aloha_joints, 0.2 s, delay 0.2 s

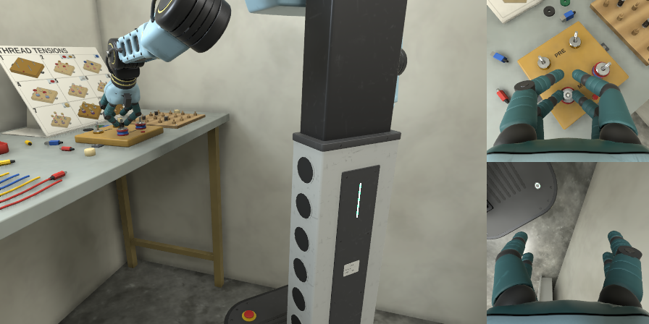R joints -12 5 -12 25 -50 -1 88, 134 -260 528, 22 -1 -98, 88 -42 20, 112, tips 19 -66 131, 19 66 131, -19 66 131, -19 -66 131. L joints -51 18 29 126 35 -44 87, 318 430 910, 63 10 -77, 16 -99 0, 10, tips 19 14 131, 19 -13 131, -19 -13 131, -19 13 131. Torso joints 829. Base. Camera -653 503 1076, 86 -40 -31, -42 -91 -1
[-0.884, 0.314, 0.510, 2.205, 0.617, -0.765, 1.518, 0.09, 0.019, 0.014, 0.131, 0.019, -0.013, 0.131, -0.019, -0.013, 0.131, -0.019, 0.013, 0.131, -0.202, 0.088, -0.209, 0.445, -0.874, -0.024, 1.537, 1.00, 0.019, -0.066, 0.131, 0.019, 0.066, 0.131, -0.019, 0.066, 0.131, -0.019, -0.066, 0.131, 0.829, 0.000, 0.000, 0.000]

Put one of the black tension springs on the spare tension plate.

[-0.890, 0.316, 0.521, 2.222, 0.622, -0.778, 1.523, 0.20, 0.019, 0.019, 0.131, 0.019, -0.019, 0.131, -0.019, -0.016, 0.129, -0.019, 0.016, 0.129, -0.203, 0.088, -0.208, 0.445, -0.875, -0.024, 1.537, 1.00, 0.019, -0.066, 0.131, 0.019, 0.066, 0.131, -0.019, 0.066, 0.131, -0.019, -0.066, 0.131, 0.829, 0.000, 0.000, 0.000]
